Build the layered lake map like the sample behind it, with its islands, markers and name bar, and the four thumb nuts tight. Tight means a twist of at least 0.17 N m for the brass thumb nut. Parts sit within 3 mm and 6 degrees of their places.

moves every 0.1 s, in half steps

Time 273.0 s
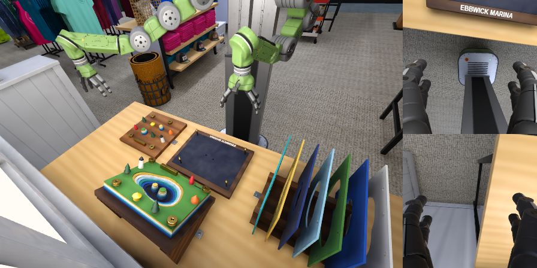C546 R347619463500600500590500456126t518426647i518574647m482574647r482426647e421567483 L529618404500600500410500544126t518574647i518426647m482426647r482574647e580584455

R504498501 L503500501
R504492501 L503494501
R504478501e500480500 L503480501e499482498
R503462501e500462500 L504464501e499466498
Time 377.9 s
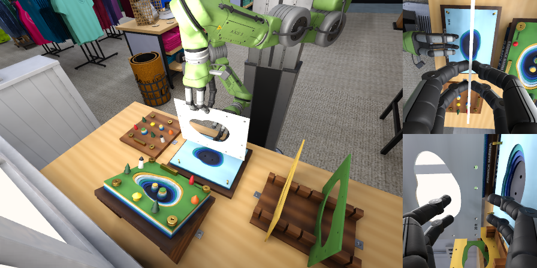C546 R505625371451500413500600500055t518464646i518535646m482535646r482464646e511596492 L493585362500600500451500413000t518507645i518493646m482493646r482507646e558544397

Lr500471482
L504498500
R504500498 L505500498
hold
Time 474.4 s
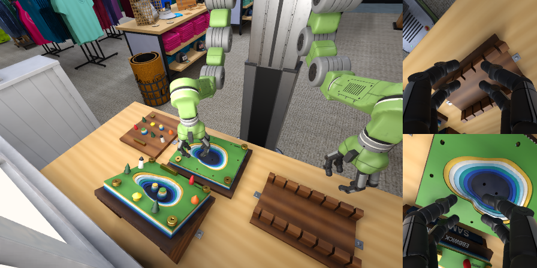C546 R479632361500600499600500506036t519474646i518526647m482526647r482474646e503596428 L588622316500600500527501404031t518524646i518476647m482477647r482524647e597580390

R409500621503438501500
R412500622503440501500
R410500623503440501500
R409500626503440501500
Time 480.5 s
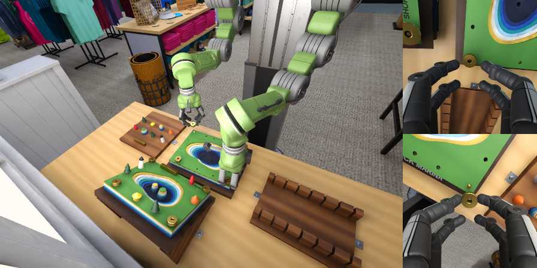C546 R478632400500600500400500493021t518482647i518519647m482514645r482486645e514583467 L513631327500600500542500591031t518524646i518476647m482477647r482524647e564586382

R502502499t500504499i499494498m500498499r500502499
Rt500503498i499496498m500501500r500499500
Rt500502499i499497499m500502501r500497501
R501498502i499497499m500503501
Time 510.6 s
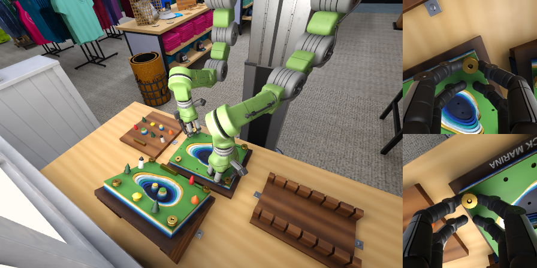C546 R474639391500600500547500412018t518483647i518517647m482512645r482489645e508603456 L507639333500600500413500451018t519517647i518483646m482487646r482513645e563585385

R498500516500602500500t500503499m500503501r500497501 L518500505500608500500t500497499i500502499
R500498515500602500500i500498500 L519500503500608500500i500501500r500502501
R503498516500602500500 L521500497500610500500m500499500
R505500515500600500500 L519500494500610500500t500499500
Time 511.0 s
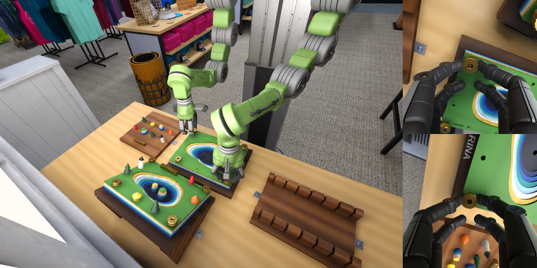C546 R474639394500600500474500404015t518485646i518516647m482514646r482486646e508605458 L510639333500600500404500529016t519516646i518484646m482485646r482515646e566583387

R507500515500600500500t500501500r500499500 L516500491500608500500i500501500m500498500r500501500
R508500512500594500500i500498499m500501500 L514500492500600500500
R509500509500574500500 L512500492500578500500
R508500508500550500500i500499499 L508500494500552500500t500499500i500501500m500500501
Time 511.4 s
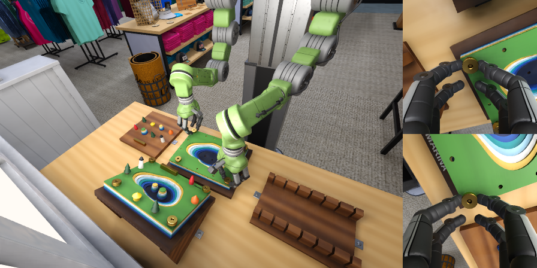C546 R476639397500600500420500439018t518483647i518517647m482515646r482485646e510605460 L513639331500600500445500584018t519517647i518483647m482483646r482516646e567581387

R504500505500526500500t500501500i500499500m500499500 L504500498500526500500t500499500i500501500m500501500
Rt500500499i500499500m500501500 L503502501500508500500t500500499i500500499m500500499
Rt500499499i500501500r500498500 Lt500501499i500499499m500499499r500502500
Rt500499499i500501500m500503500r500497500 Lt500502499i500499499m500497500r500503500
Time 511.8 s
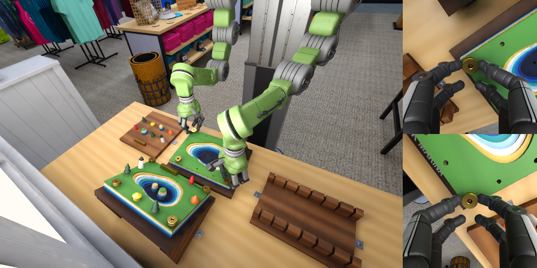C546 R476639397500600499414500449021t518481647i518519647m482516646r482485646e510605460 L513639331499600500456500590021t519519647i518481647m482484645r482517646e567580386

Rt500498500i500502500m500503500r500497500 Lt499502500i500498500m500496500r500503500
Rt500496500i500505500m500505500r500495500 Lt499504500i500496500r500505500
Rt500496500m500505501r500495501 Li500497500r500505500
Rt500498500i500505500 Lt500504500r500505500
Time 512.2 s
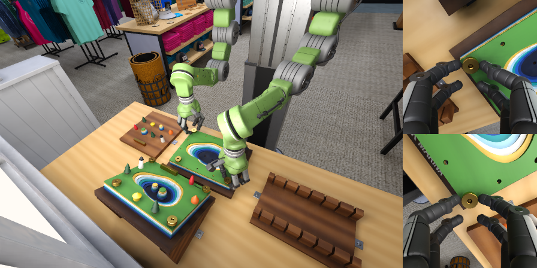C546 R476639397500600500414500449028t518478647i518521646m482520646r482480646e510605461 L513639331500600500456500590027t519521646i518478647m482480645r482520646e567580386

Ri500504500 Lt500503501r500504501
hold
Rr500499500 L498498501t500499500i500504499m500501500r500499500
R498498501500492500500 L497498503500492500500t500494498i500511497m500508498r500491498
R497498499500476500500 L496500506500472500500t500489496i500516494m500514495r500484495
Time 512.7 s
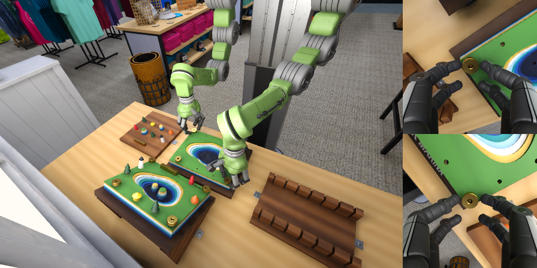C546 R476639397500600500415500447031t518477647i518524646m482522647r482478647e510605460 L513639331500600500454500589024t519521646i518481646m482481645r482521646e567580386

R497500497500454500500i500499500 L495498509500446500500t500501501i500496501m500496502r500502501
R493500494501430502500i500498500 L492498512500418500500t500504502i500494502m500491503
R492498492500414500500 L490498511500400500500t500506502i500492502
R495498489500408500500 L486498508500392500500i500496501
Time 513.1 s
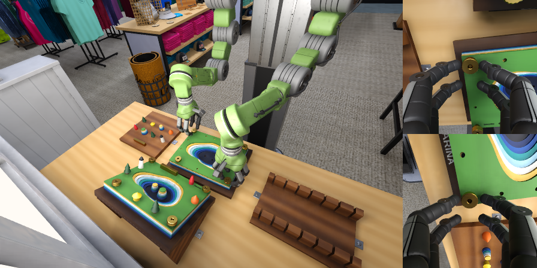C546 R474639396500600500448500414030t518477647i518523646m482522647r482478647e509603459 L511639333500600500414500551028t519522646i518478647m482479646r482521646e566583387

R496498486500408500500 L485500505500392500500i500499500
R499500487500408500500 L484500503500392500500i500501500
R501500488500408500500 L484500503500392500500t500499500m500505499
R504498489498408501500 L482500504500390500500m500513498
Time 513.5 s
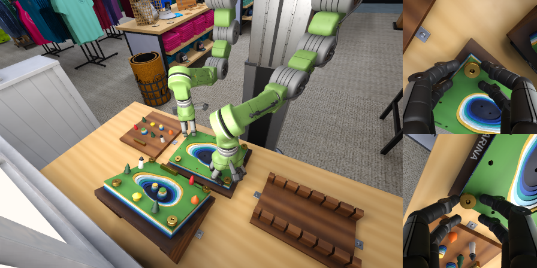C546 R474639392500600500514500401030t518477647i518523646m482521646r482478647e508600457 L509639332500600499403500475031t519524647i518477647m482462649r482522646e564584386

R505500491498408501500 L480500504501390502500m500519497
R505500491500408500500t500503499 L479500503501390502500m500522496
R505500491500408500500m500501500 L484502494501390502500m500516497
R509500490500408500500 L484502489500388500500m500519496r500496499
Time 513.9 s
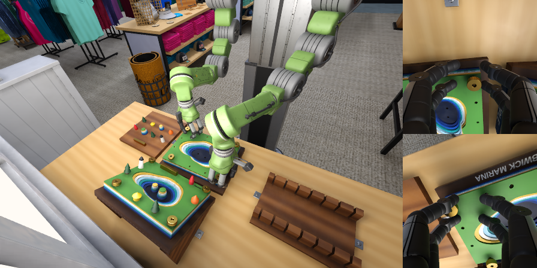C546 R476639391500600500573500432030t519477646i518523646m482522647r482477647e509597457 L506639331500600500450500414029t519523647i518477647m482477647r482525647e561585383

R507500490498406501500 L493502484500388500500m500503500
R512500492500408500500 L499500483498390501500m500498501r500499500
R516500497500406500500 L505498482498390501500m500498501
R517500499500406500500 L510500483500392500500
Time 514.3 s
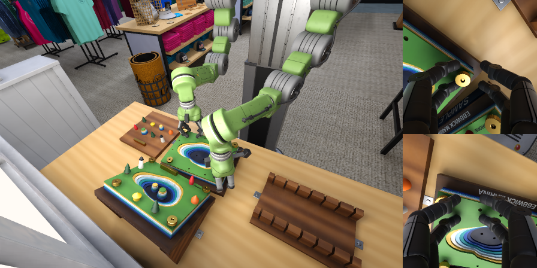C546 R478639389500600500600500494027t519480646i518523646m482522647r482477647e509595457 L504639328500600500528500404029t519523647i518477647m482475647r482523647e559586381

R514500502500408500500 L512502484500392500500
R512500503500408500500t499496501 L515502485500392500500m500506499
R514500507500408500500 L517500488499392498500m500504499
R513500510500408500500t500499500 L516500491499390498500
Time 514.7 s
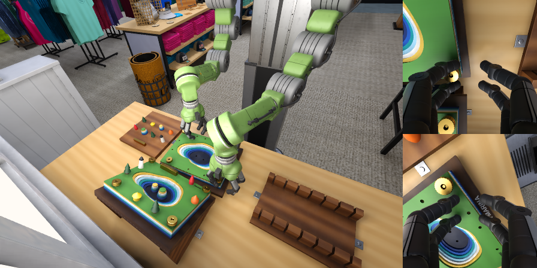C546 R481639390500600500581500558030t518477646i518523646m482522647r482477647e511592459 L507639325500600500588500452030t519523647i518477647m482478647r482523647e560588380

R509500511500408500500 L517500495500390500500m500500499
R508500512500408500500 L518500496498390501500m500499500
R507500515500408500500 L519500498499390498500
R505500515500408500500 L517502503499392498500
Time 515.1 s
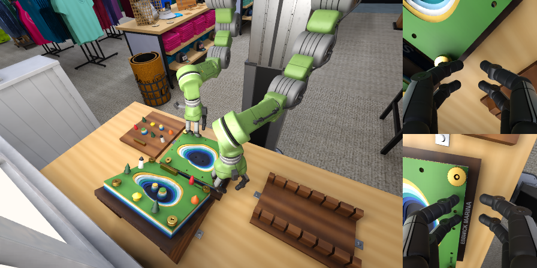C546 R483639392500600500526500596030t518477646i518523646m482522647r482477647e512590462 L510639325499600500595501530024t519523647i518482645m482478646r482523647e563590380

R501500513500414500500t500504500i500496500m500495500r500505500 L514502507500400500500t500495500i500500501m500503500r500495500
R500500511501432502500 L509502511500420500500i500503501m500504501
R500498509501454502500t500504500i500496500m500495500r500505500e503484507 L508498508500446500500t500495500i500504500m500504500r500495500e502506504
R503498507500478500500t500501500i500499500m500498499r500502499 L505498506500474500500t500498500i500502500m500501500
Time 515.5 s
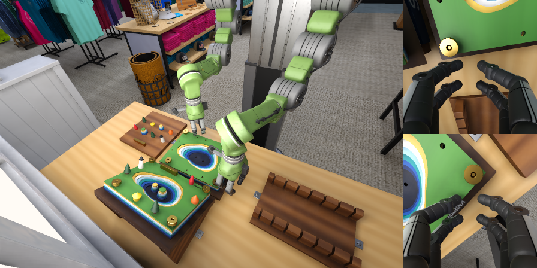C546 R482639394500600500476500597022t518481646i518519646m482518647r482482647e513587465 L512639326500600500562500578019t519518647i518482647m482481647r482518647e564593382

R502498504t500506498i500490497m500490496r500510496 Lt500493498i500510497m500510497r500490497
Rt500513495i500481493m500481492r500520492 Lt500499500i500501500m500502500r500499500
Rt500499501i500501501m500501501r500499501 L500498500t500501500i500499500
R501496502t500490502i500512502m500514503r500487503 L500494500500500500500t500507501i500491501m500493501r500508501
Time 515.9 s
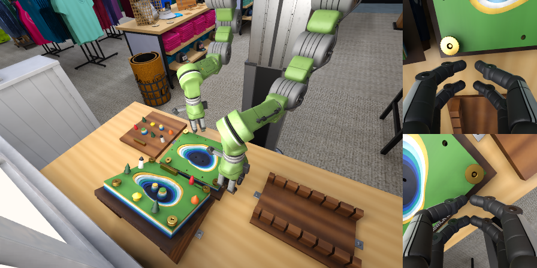C546 R482639394500600500473500596002t518489643i518507643m482507643r482493643e513586465 L512639326500600500560500580013t519515646i518486646m482485646r482514646e564593382

R501490502t500486503i500518504m500518504r500482504 L501488502t500510501i500489501m500490501r500511501
R503480501 L503480503t500508500r500509500
R503470501 L503470501i500495500m500495500
R501470502500498500500 L501468502500502500500
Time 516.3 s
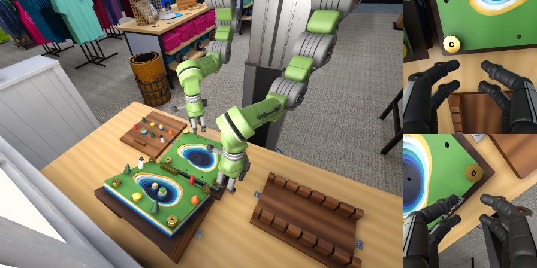C546 R483635394500600500474500596033t518476646i518524647m482524646r482476647e513585465 L512635326500600500560501580033t519525647i518476647m482476647r482524647e564592381

R499478503500496500500e498498495 L501478502500508500500
R497488503500488500500e498506495 L498488501500524500500
R491494504500474500500e496508495 L495494498500550500500
R487498506500460500500e496504495 L489496496500574500500e495490494
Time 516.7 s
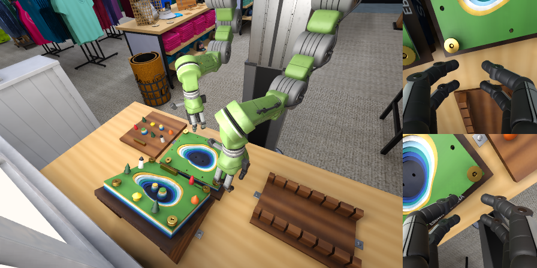C546 R481632395500600500464500593033t518475647i518525647m482525646r482475647e513585464 L512632326499600500574501567034t519525646i518475647m482475647r482525646e563590381

R484500507500452500500e497500497 L488500499500594500500e487488490
R482500508500448500500 L485500500500604500500
R479498507500444500500e493498494 L482496504500608500500e492490497
R479500507500444500500 L484498507500610500500
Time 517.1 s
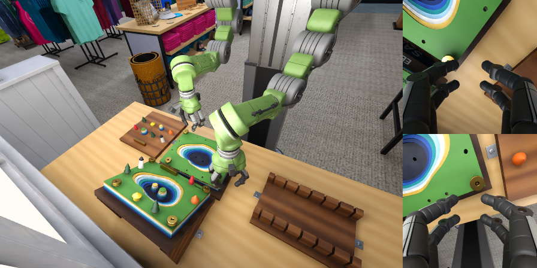C546 R477633396500600500432500573033t518475647i518525647m482525646r482475647e512584464 L508632325500600500600500500034t519525646i518475647m482475647r482525646e561588379

R476498506500444500500 L484498509500610500500
R477498503501444502500e492500492 L484498514500610500500
R477500503499446503500 L486500517500608500500
R480500504498452501500 L488500518498608501500
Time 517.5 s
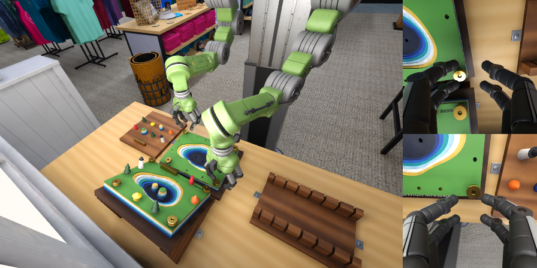C546 R472633397500600500408500540033t518475647i518525647m482525646r482475647e511584462 L505632328501600500569500428034t519525646i518475647m482475647r482525646e559585380

R486500504500464500500 L494500520499608503500
R492498501500476500500 L496498521501610502500
R496498502500488500500 L499498522500610500500
L501500522500608500500
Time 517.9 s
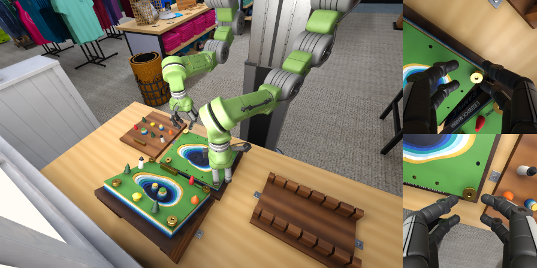C546 R470633397500600500402500521033t518475647i518525647m482525646r482475647e510583462 L503633332500600500496500400034t519525646i518475647m482475647r482525646e559585383

L503500521500608500500
L507498521500610500500
L511498519500610500500
L514500516500606500500
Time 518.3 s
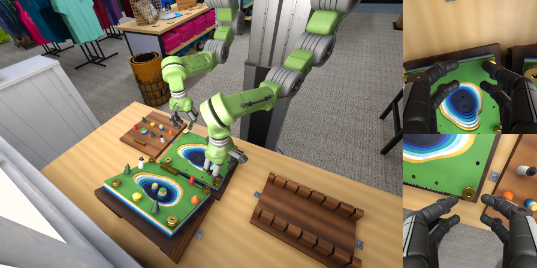C546 R469633397500600500402500521033t518475647i518525647m482525646r482475647e510583462 L504633336500600500425500434034t519525646i518475647m482475647r482525646e561584386

L513500514500600500500
L510498509500588500500
L499498498501562502500
L488498488501536502500
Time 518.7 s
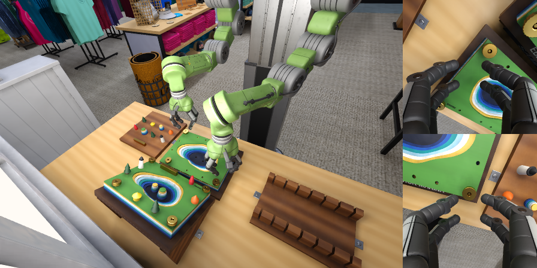C546 R470633397500600500402500521033t518475647i518525647m482525646r482475647e510583462 L505633337500600500400500490034t519525646i518475647m482475647r482525646e563583388

L477500482500514500500
L473498479
L477498482
L484498488
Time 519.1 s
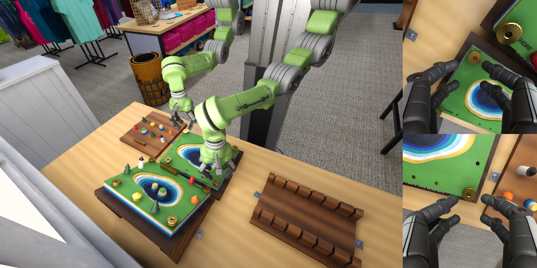C546 R469633397500600500402500521033t518475647i518525647m482525646r482475647e510583462 L500633333500600500400500497034t519525646i518475647m482475647r482525646e558579383

R503498501 L493498494
L500498500
hold
hold
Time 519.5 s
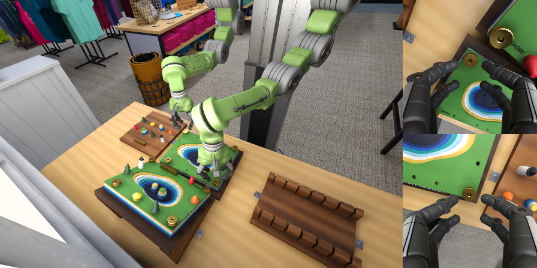C546 R470633397500600500402500521033t518475647i518525647m482525646r482475647e510583462 L499633332500600500400500496034t519525646i518475647m482475647r482525646e557579383

hold
R501502502 L500502500
R501508502 L501506502
R503514501 L501514502
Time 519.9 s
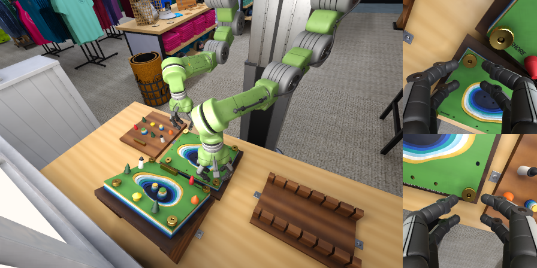C546 R469634397500600500402500521033t518475647i518525647m482525646r482475647e510583462 L499634332500600500400500496034t519525646i518475647m482475647r482525646e557579383

R503520501500498500500 L502520504
R503522501 L503522501
R503520501t500503500i500497500m500497500r500503500 L501520502t500498500i500503500m500503500r500498500
R503514501t500505500i500495500m500495500r500505500 L501514502t500495500i500505500m500505500r500495500
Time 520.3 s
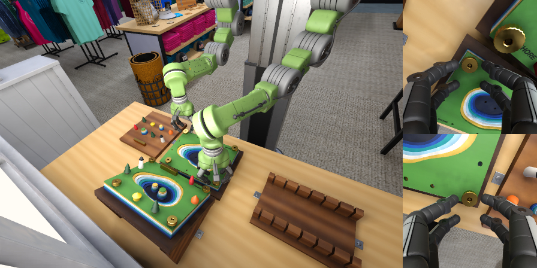C546 R470638397500600500402500520031t518477646i518524647m482524647r482476647e510585462 L499639332500600500400500496032t519524646i518476646m482476647r482524646e557581383

R501506502r500505500
Rt500505500i500495500m500495500r500505500 L503500501t500495500i500505500m500505500r500495500
Rt500503499i500496499m500496499r500504499 Lt500499500i500501500m500501500r500499500
R503500501t500507498i500490497m500491497r500510497 Lt500496499i500507498m500507498r500494498
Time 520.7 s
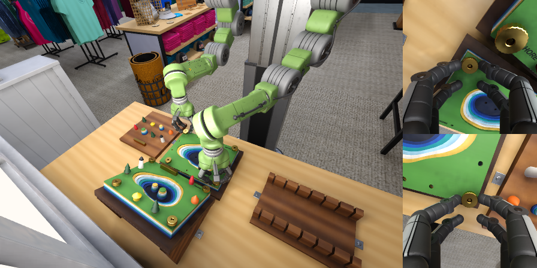C546 R470639397500600500402500520022t518481646i518519647m482518646r482482646e510586462 L499639332500600500400500496023t519519646i518480647m482481646r482520646e557581383

Rt500511496i500484494m500485494r500516494 Lt500492497i500514495m500513495r500487495
Rt500513495i500481492m500484493r500516493 Lt500487495i500520492m500519493r500481493
R501498502t500513495i500481493m500487495r500513495 Lt500491497i500516494m500511496r500489496
Rt500508498i500489497m500500501r500500501 Li500514495m500504499r500496499
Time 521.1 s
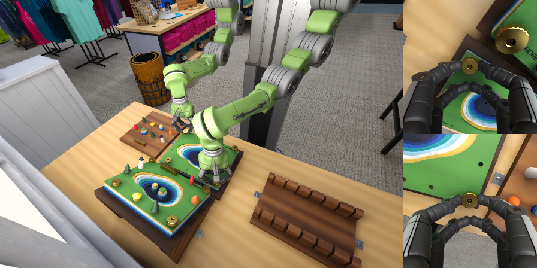C546 R470639397500600500402500520019t518483646i518517646m482506642r482494642e510586462 L499639332500600500400500496019t519517646i518482646m482494642r482507642e557581383

Rt500504499i500495499m500506503r500494503 Lt500495499i500508498m500496502r500504502
Rt500503499i500495499m500507503r500493503 Lt500497499i500505499m500493503r500507503
R503500503t500504499 L503498501
R510500502 L510498502t500497499i500505499r500505502
